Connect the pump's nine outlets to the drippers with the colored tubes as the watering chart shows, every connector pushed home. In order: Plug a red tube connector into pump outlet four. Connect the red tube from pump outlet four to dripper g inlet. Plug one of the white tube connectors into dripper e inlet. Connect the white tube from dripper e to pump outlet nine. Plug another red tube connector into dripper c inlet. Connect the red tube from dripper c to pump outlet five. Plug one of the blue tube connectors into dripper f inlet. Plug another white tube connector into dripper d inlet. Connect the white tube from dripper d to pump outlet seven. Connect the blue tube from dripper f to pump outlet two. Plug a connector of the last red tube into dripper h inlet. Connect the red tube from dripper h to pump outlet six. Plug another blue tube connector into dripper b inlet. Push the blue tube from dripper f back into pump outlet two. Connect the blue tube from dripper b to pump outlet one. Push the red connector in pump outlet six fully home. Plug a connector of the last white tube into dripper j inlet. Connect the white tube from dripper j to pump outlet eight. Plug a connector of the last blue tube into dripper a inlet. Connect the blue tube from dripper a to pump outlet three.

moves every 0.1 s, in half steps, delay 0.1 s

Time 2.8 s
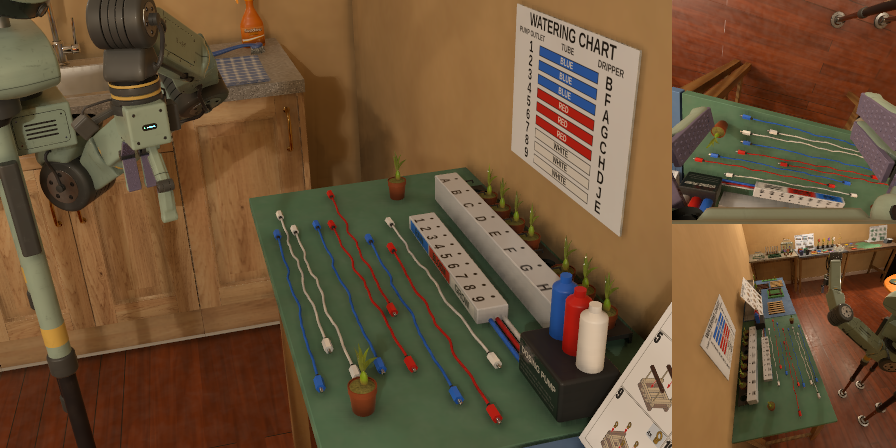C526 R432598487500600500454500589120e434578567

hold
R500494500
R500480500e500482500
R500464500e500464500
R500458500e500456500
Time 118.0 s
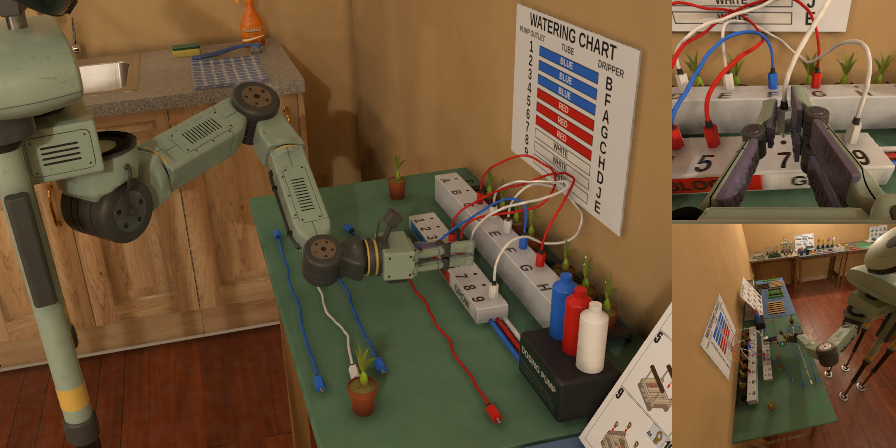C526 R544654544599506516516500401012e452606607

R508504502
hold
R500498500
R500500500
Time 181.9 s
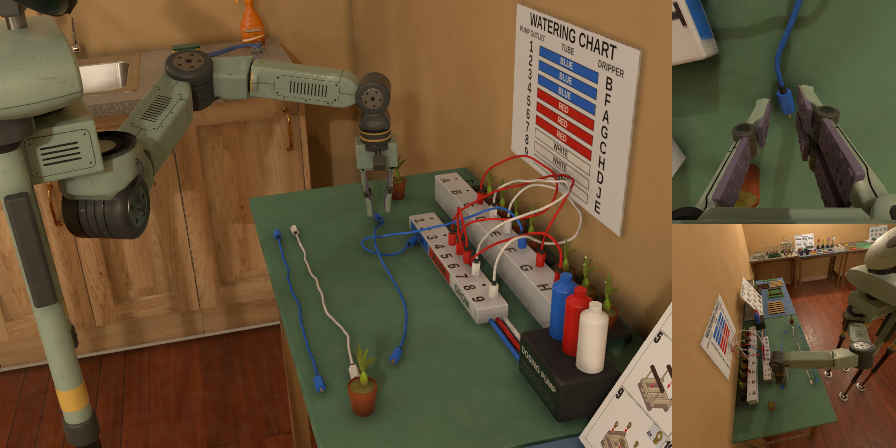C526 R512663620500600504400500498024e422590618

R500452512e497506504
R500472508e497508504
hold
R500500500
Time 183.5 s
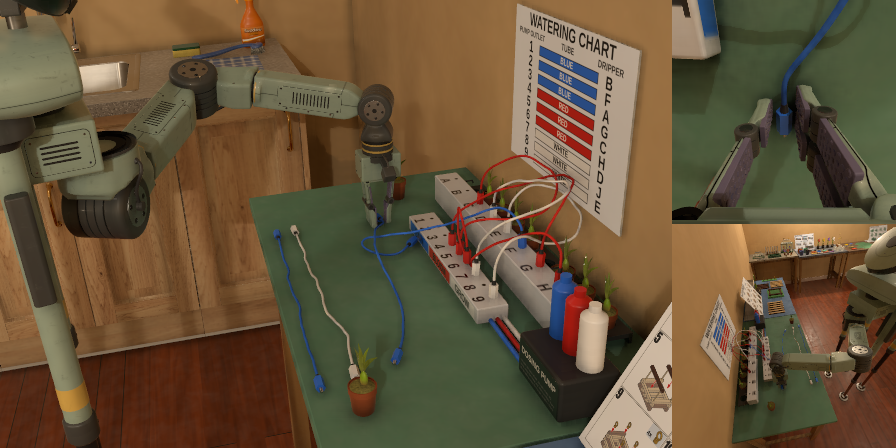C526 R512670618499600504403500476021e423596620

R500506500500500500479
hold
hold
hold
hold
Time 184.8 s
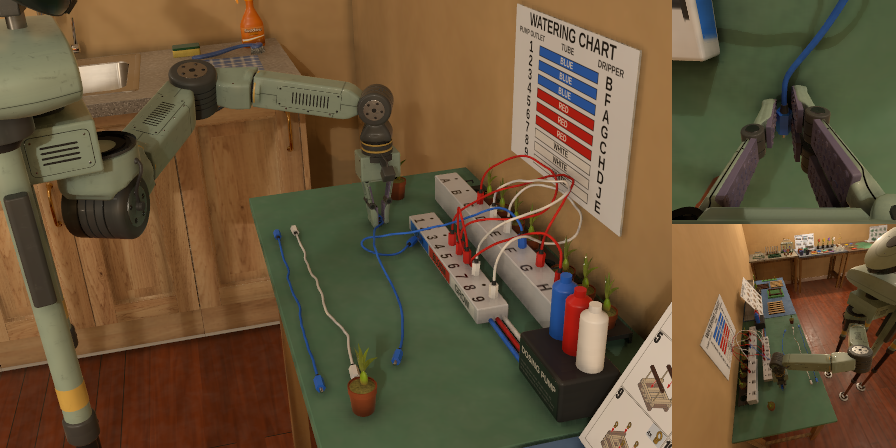C526 R512670617499600502403500476013e422597620

R491458494466504487500
R491460492464502487500
R490462490464500487500
R490462490464498485500
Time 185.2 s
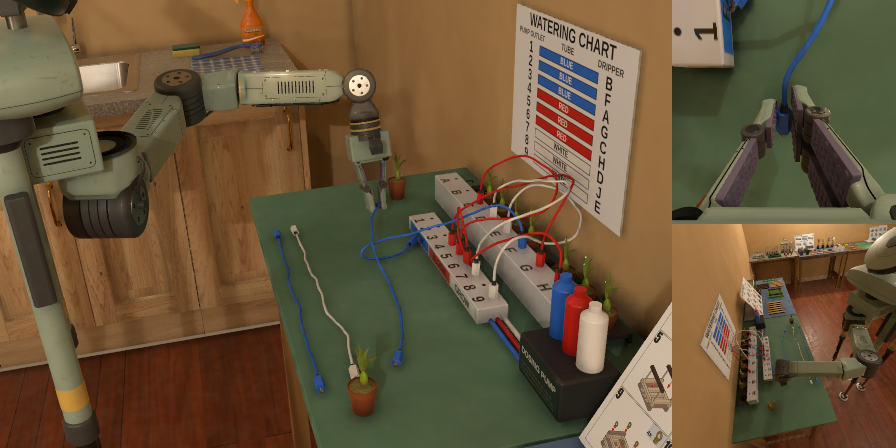C526 R510661616509597478402504479013e414602623

R492462488466498485500
R492462488466496485500
R494462489466494485500
R495460487464492485500
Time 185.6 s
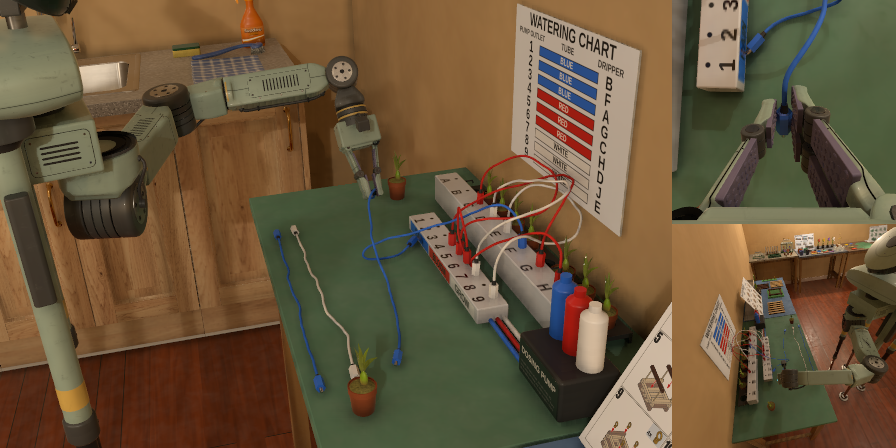C526 R508652613522585452404510475013e407609626

R497460485466492485500
R499460484468490485500
R499458484466488485500
R502458482468488485500e469536500
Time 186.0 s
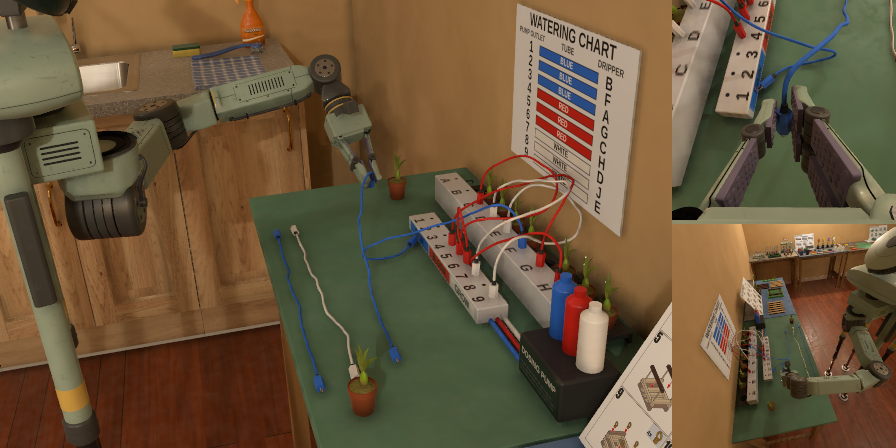C526 R508643610534568435407514465013e401617627

R506458483468486485500e469532500
R510458480470482486500e468538498
R512458482472480486500e466542495
R514456480472478486500e464532495
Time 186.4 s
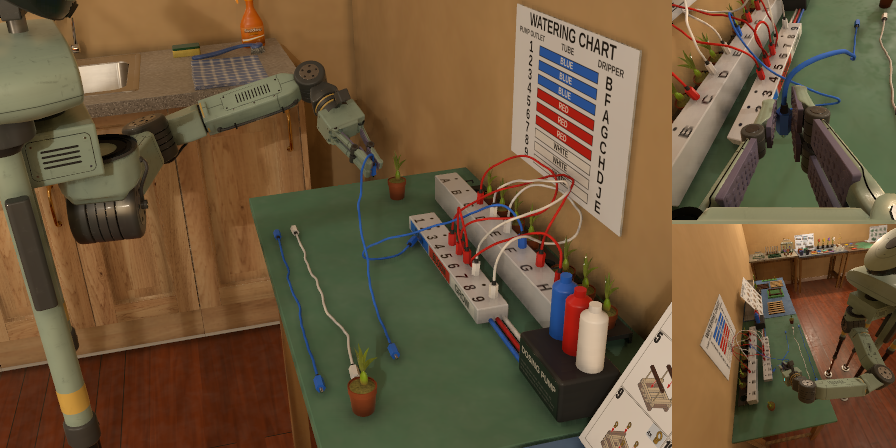C526 R509634606549547426414514452013e394625627

R517464479474476487500e462532494
R521466478476472487500e465534493
R524466480480470488500
R526472481482468490500
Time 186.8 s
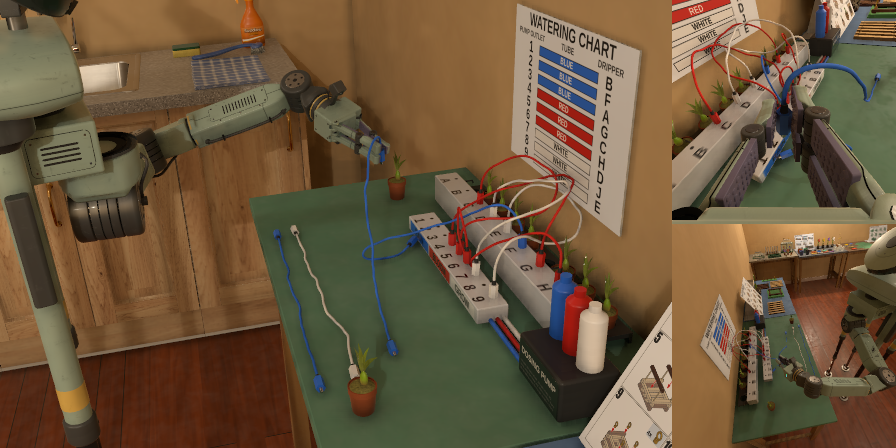C526 R513625602566528430425512435013e387631625

R528482483484468491500
R529490486484468489500
R529498489486466489500
R528506493486466489500
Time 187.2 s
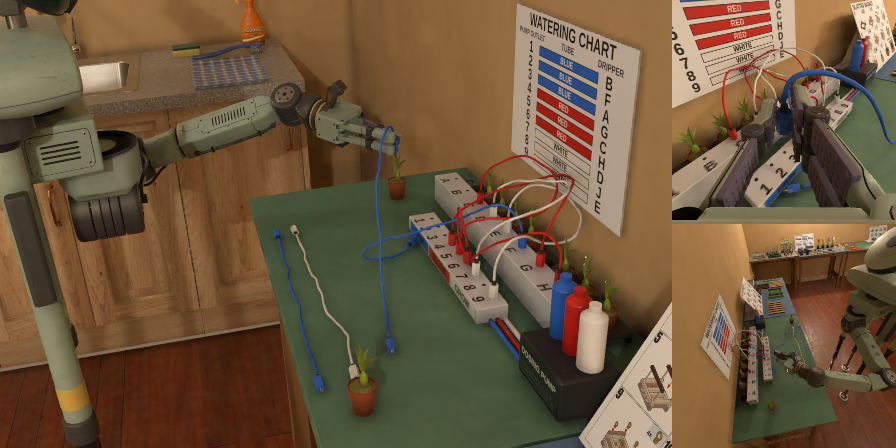C526 R519620598582514445443507418013e381635624

R523516498488466487500
R520528502488466487500
R515534507490466488500
R510542512490466488500
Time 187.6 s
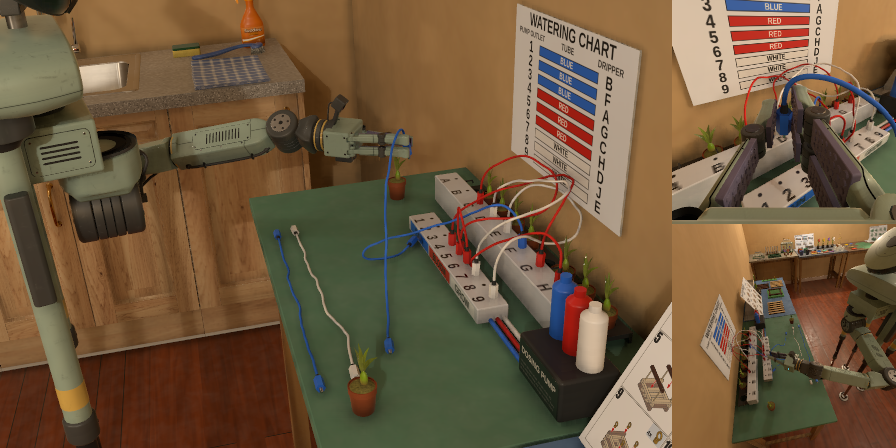C526 R524623598594501466466503406013e377635623

R507546516490464490500
R504548521491464494500e513448509
R500550522492464500500e520440510
R500546522494464507500e534430511
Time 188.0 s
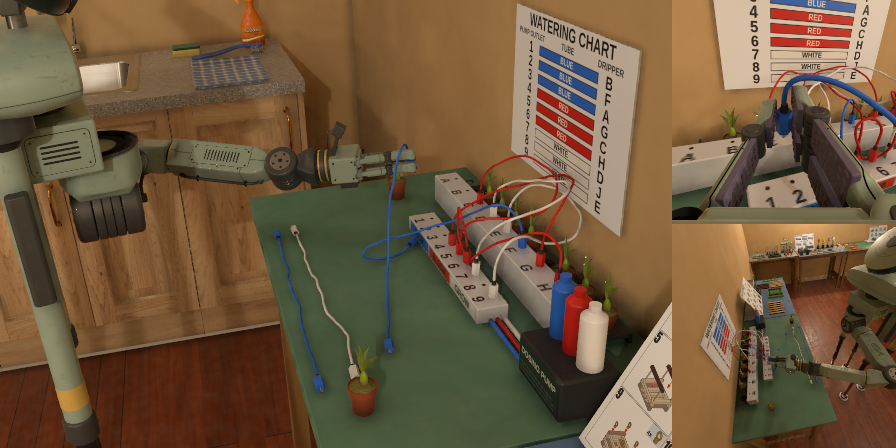C526 R526631600599493488488498401013e377628624

R502540521497464514500
R505532517498468520500
R505526515499470524500
R506518511500472529500
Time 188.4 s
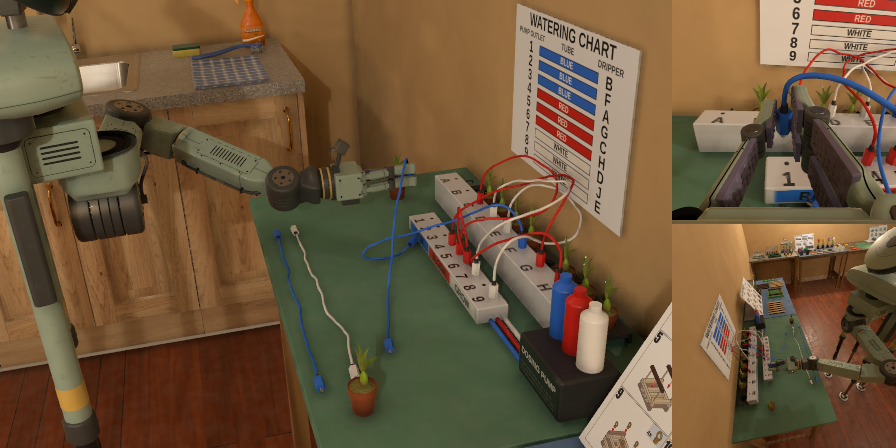C526 R526642605599501517517494402013e385613626

R512514511500476529500
R540508516500482520500
R569506524500490512500
R585508532
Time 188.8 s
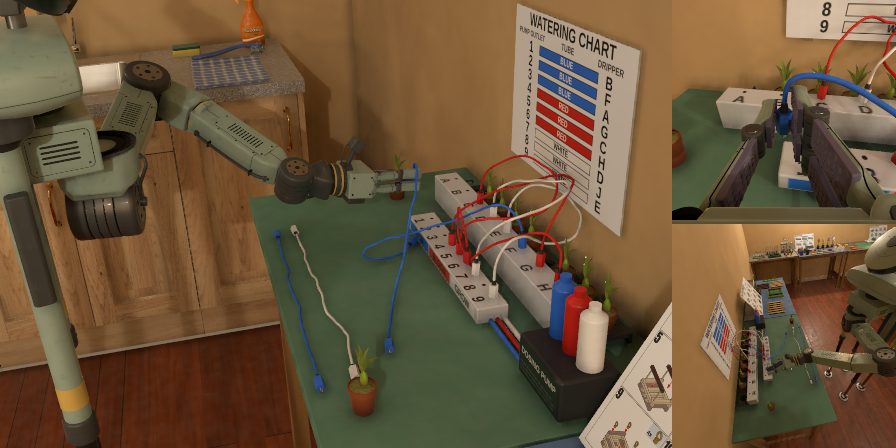C526 R529645608592518534534499406013e399595624

R589506532
R582506529500500500500
R571504525
R557504522
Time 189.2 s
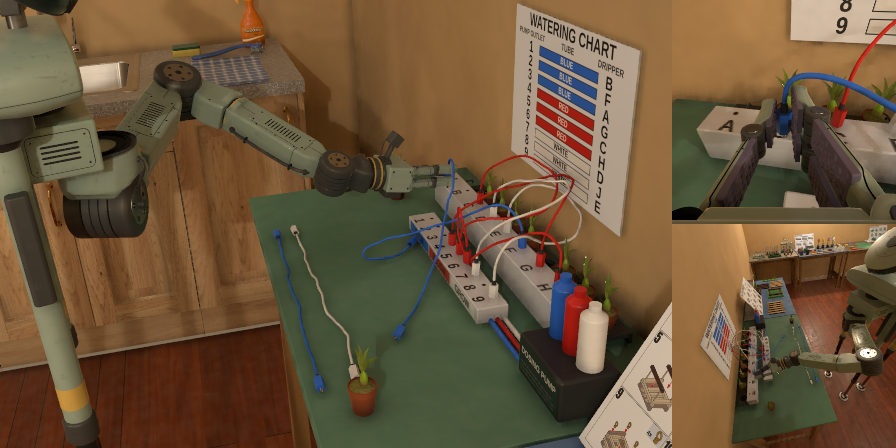C526 R548647615591520536536500407013e414597622

R543504517
R525502509
hold
hold
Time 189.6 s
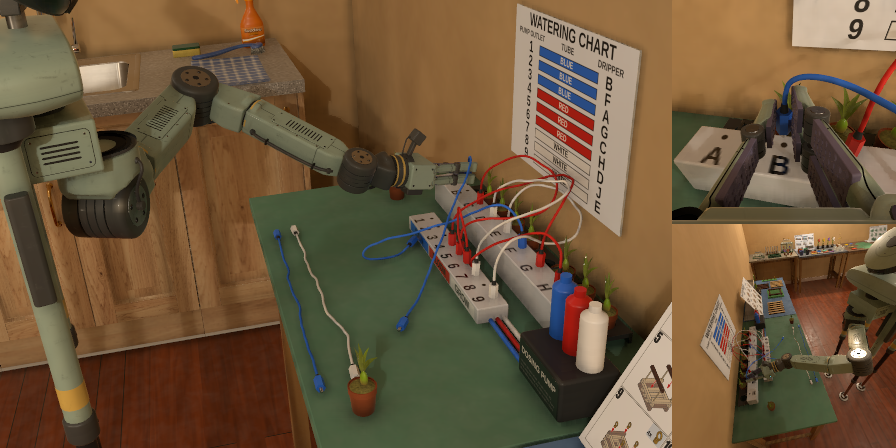C526 R557647619591520536536500407013e422600621

hold
hold
R500508500
R500514500
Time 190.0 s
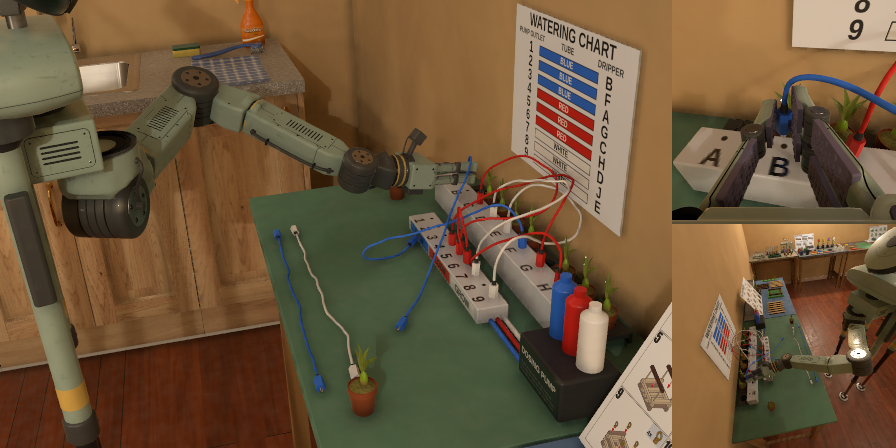C526 R557647619591520535536500407013e422600621

R500518500
R500518500
R500520500
R500520500e506508499
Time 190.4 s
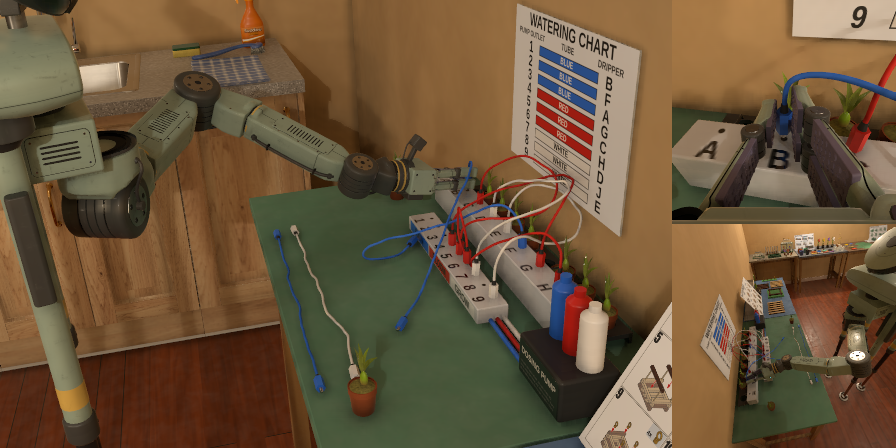C526 R557651619591520535536500407013e422603622

R500530500e506508499
R502534502e506518501
R502528502
hold
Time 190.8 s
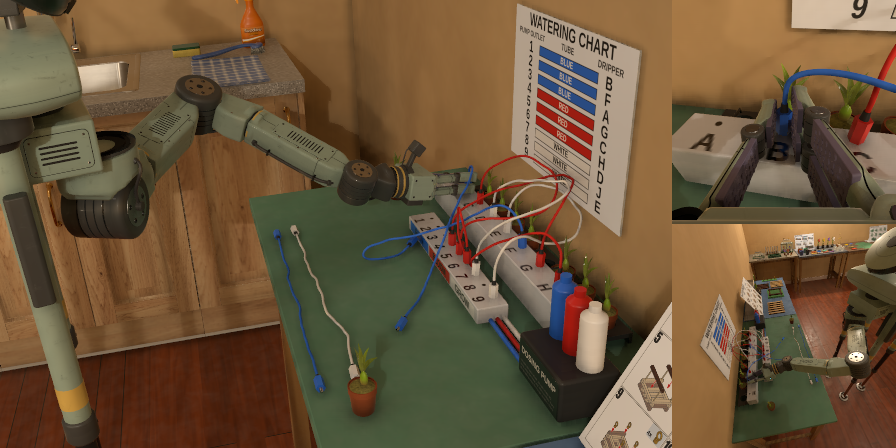C526 R557653619592519535536500407013e422605622

hold
R502510502
R502498502
R502494502
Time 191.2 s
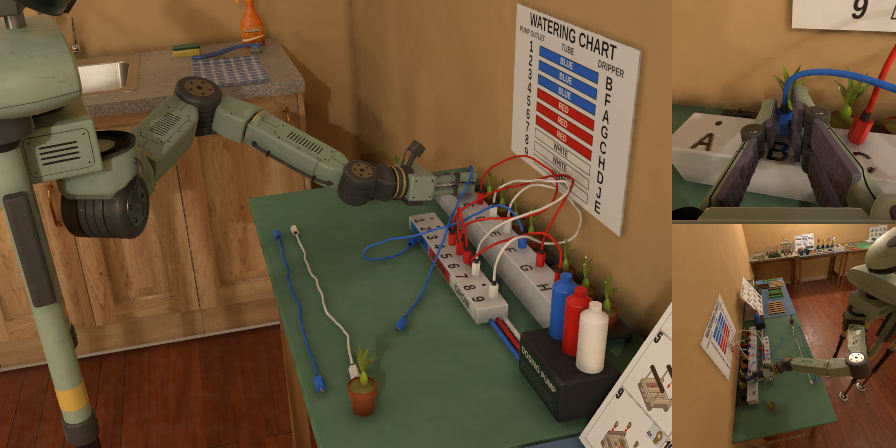C526 R557653619592519535536500407013e422605622

hold
hold
R500498500500500500514
R500500500500500500511
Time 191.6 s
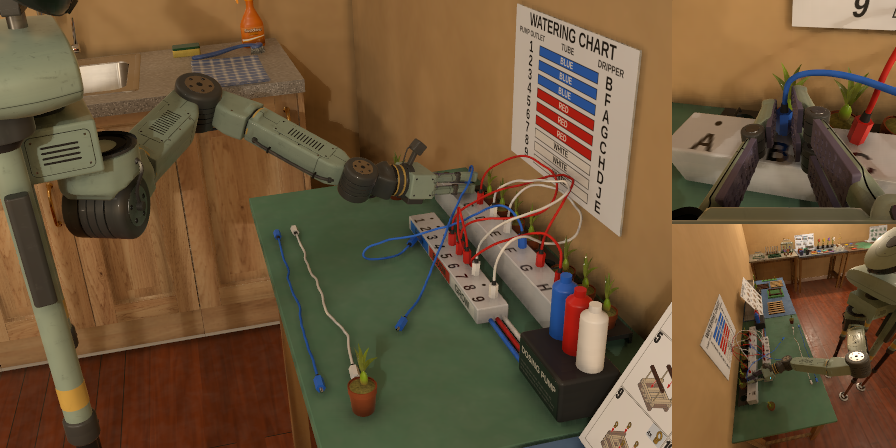C526 R557653619591521535536500407013e422603622

hold
R498502500
R483494494
R462486486
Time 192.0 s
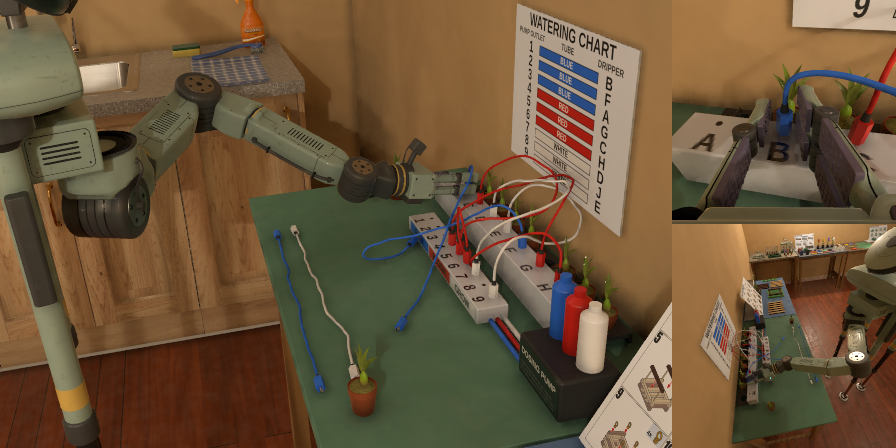C526 R557653619591521535536500407024e422603622

R443488478
R430492474
R417494469
R409494465
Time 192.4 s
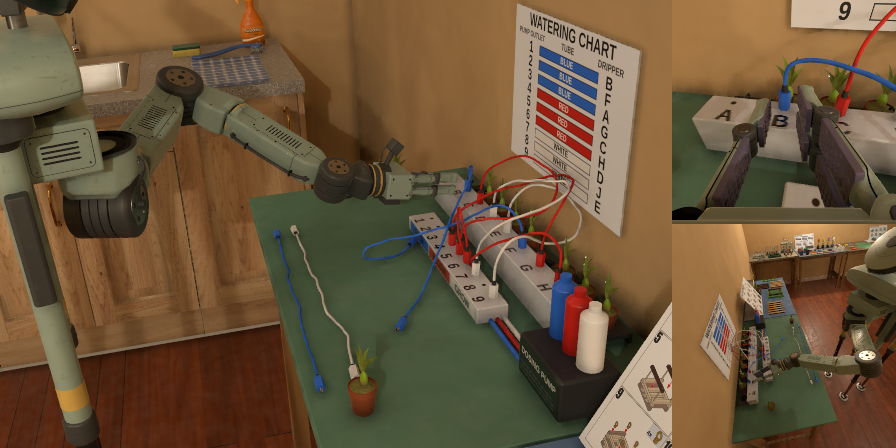C526 R543650614591521535536500407024e413600623

R411494466503504496500
R423492468503510495500
R449490478504520493500e428512502
R476490487506530489500e430528502
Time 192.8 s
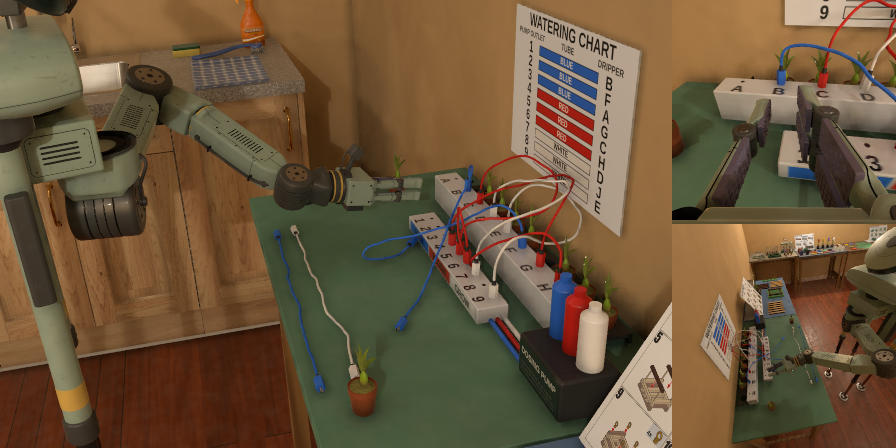C526 R526649606593518531531500405024e397598624

R489490492508534489500e432540503
R491490492509536494500
R494490491513536497500
R496492491515536499500
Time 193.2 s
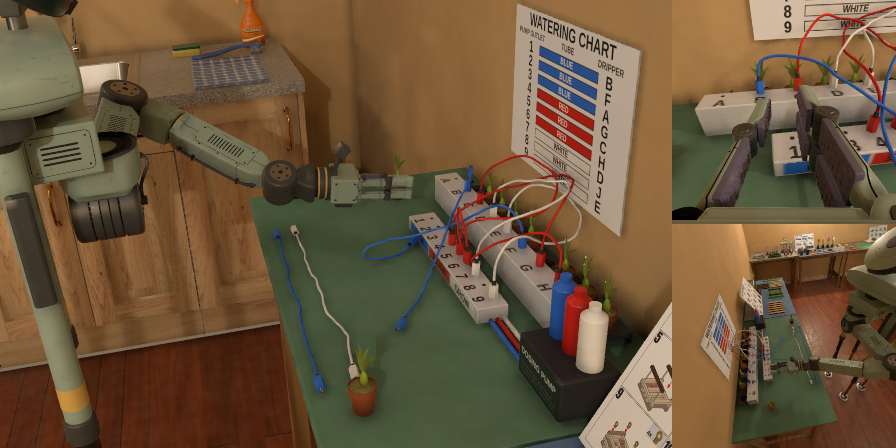C526 R523646604599511508507505400024e384605624

R497494493516536501500
R497496495516536503500
R499496496517534506500
R499496496517532506500
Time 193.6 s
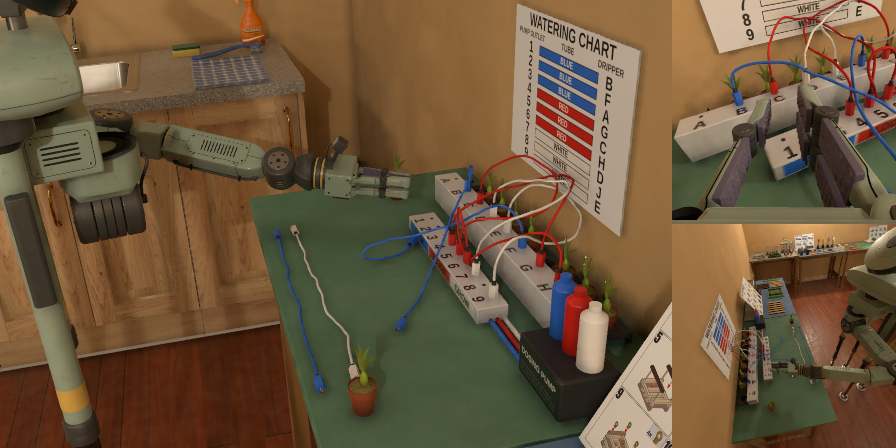C526 R522645603598514483481517403024e375618624

R498496498517532506500
R498496498519532508500
R501496496521530508500
R501496494521530508500
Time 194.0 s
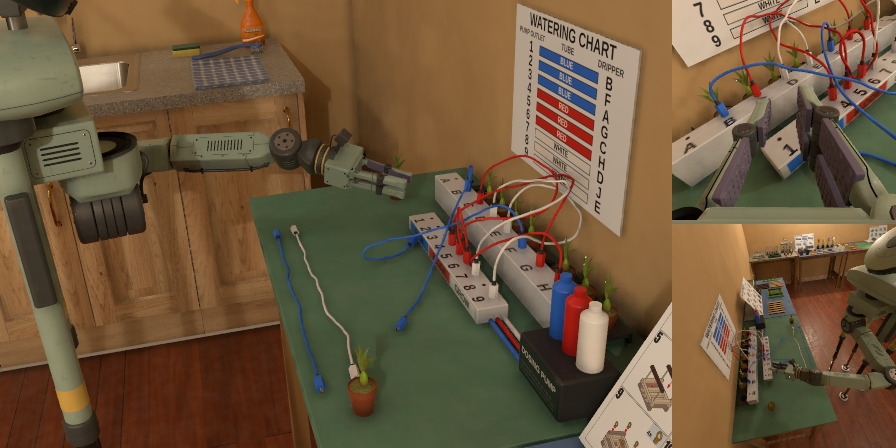C526 R522644602590522463458528414024e376631623

R501498496520530510500
R500498498520530510500
R500498498522530511500
R500500498522528511500e543464509
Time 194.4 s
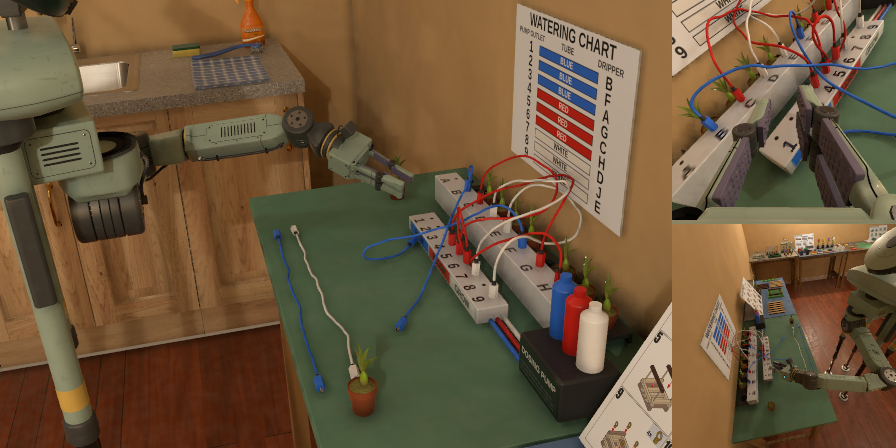C526 R522644602580534451441536428024e383631625

R500500498522528511500
R498500498522528511500
R498500500524528511500
R498502502522526511500
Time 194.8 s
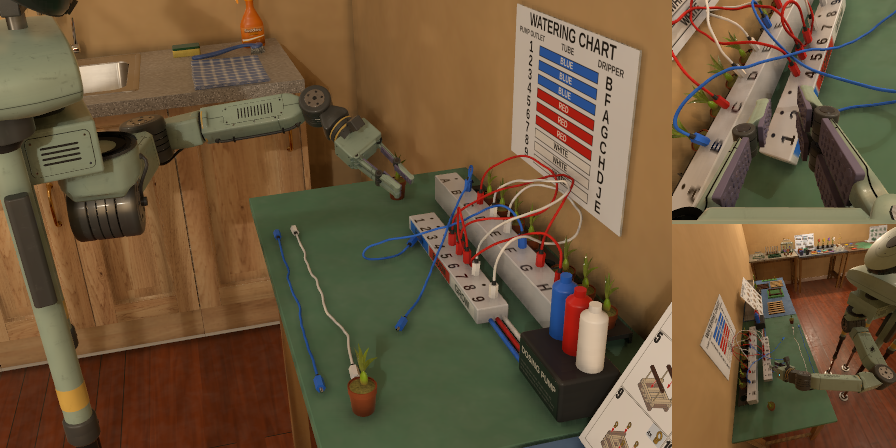C526 R522644601563551441422541452024e393623627

R498502502522526511500
R498502500524526511500
R498502500525526509500
R498504500525526509500
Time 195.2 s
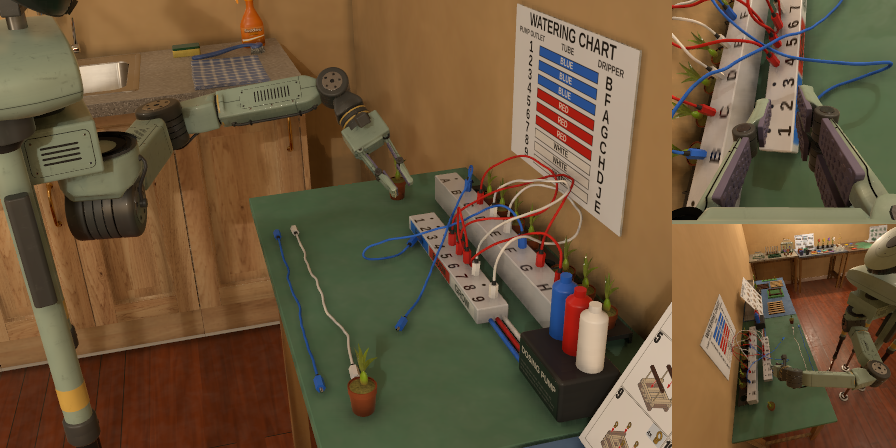C526 R521644601547565440412541476024e403616627

R498504500526526511500
R496504499526526511500
R498506498527524509500
R499506496529524508500
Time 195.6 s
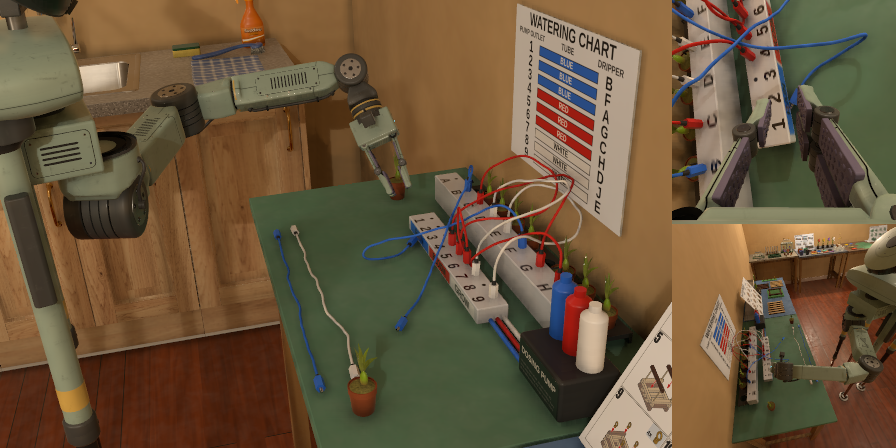C526 R521645601532577445407537498024e412608625

R499506494531522508500e536456485
R502508490529520508500
R505508487531520508500
R507510483533518507500
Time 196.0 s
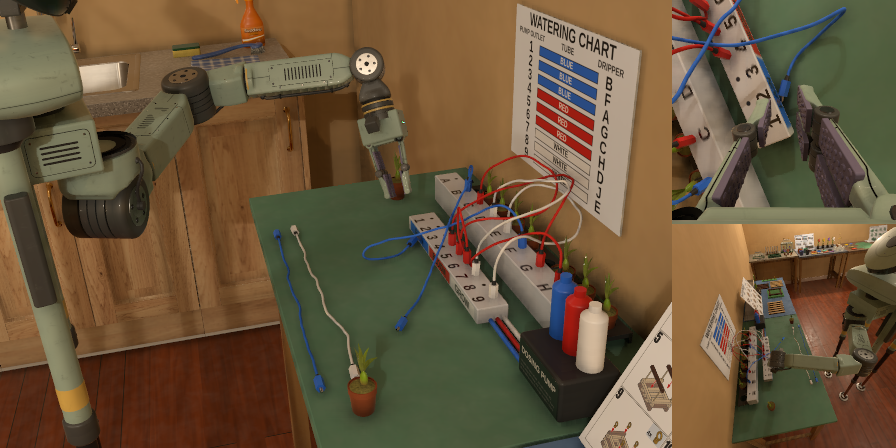C526 R521646600517591461407528524024e419600622

R511510478534516505500
R513512476534514505500
R517514475536512505500
R519514475536510505500e542474472
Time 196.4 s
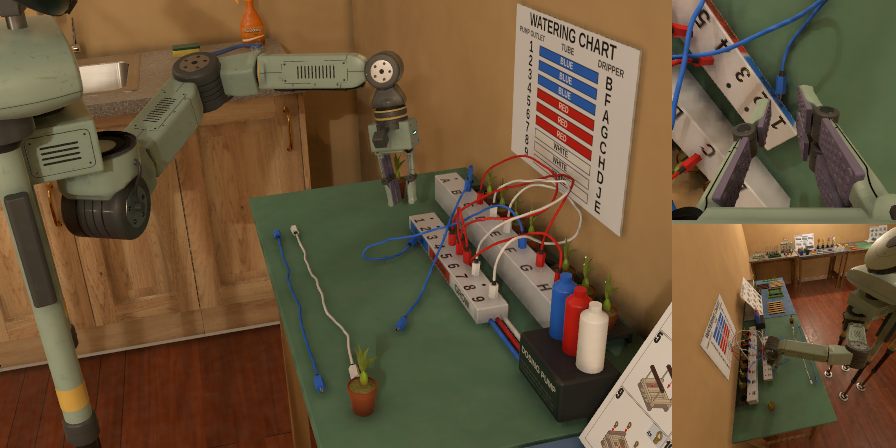C526 R524649595510598484410515540024e427592617

R516516481536512505500e544490476
R513518486532512504500e538504483
R507512493520506502500e524506491
hold
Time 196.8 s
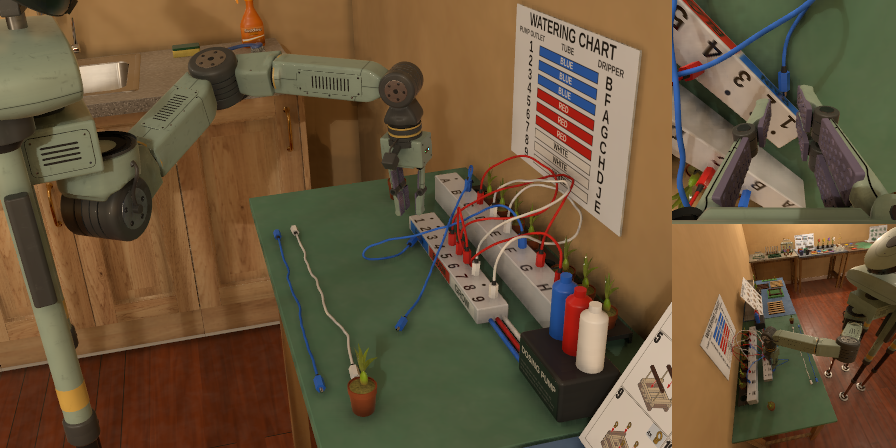C526 R527652592506600506413502549024e436589612

hold
hold
R490526490493508505497
R483550482488514508500
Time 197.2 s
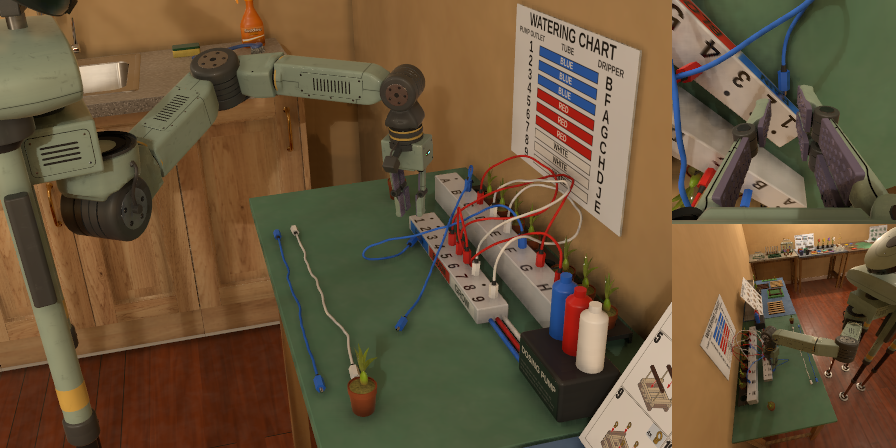C526 R527653591505599509413500550024e437589612

R488556487491512506500
R497546495
R500538500
R500534500
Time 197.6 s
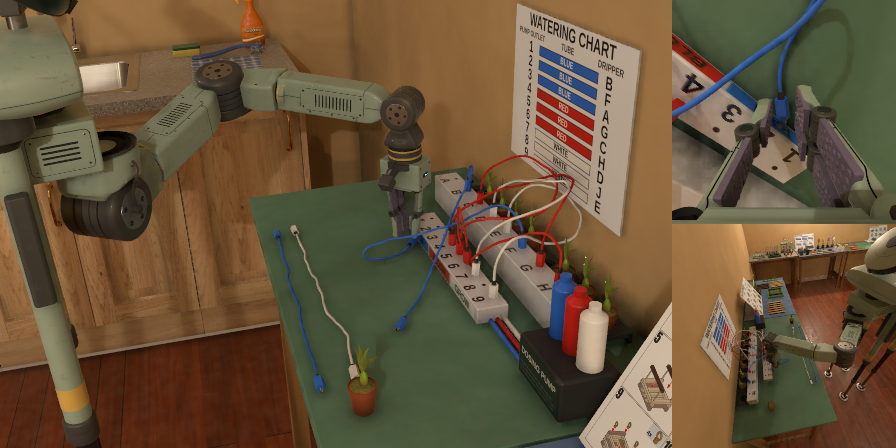C526 R525664589502600503417500556021e437596614

R502530500
R500526500
R500514500
hold
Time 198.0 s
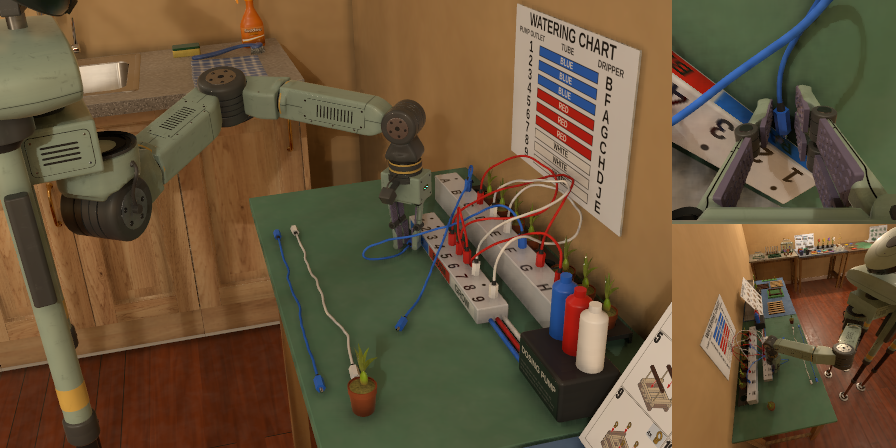C526 R525670589502600503417500556021e438599614

hold
R500506500500500500479
hold
hold
hold
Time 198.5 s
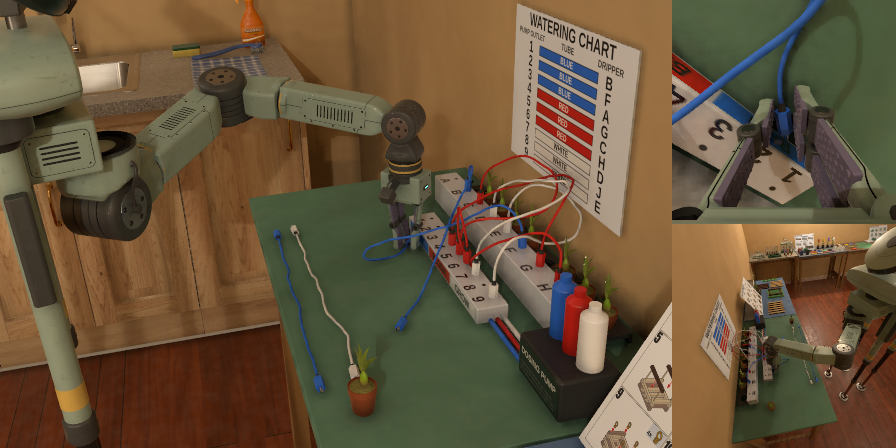C526 R524670589501600503417499556015e438599614

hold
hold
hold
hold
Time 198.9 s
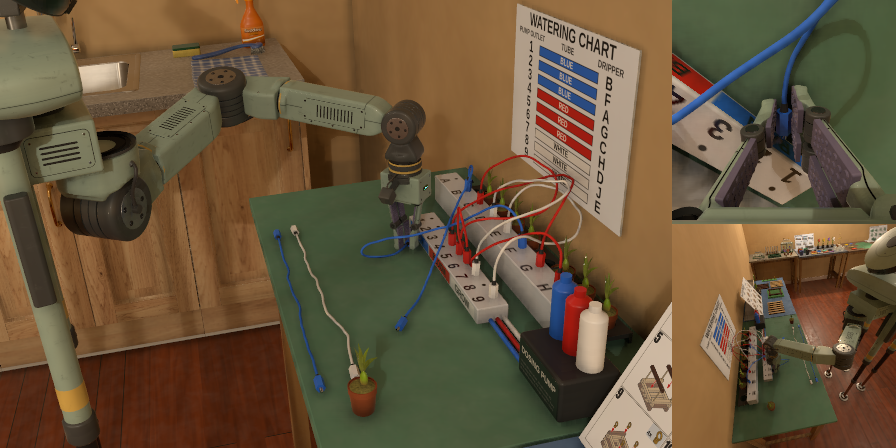C526 R524670589501600503417499556013e438599614

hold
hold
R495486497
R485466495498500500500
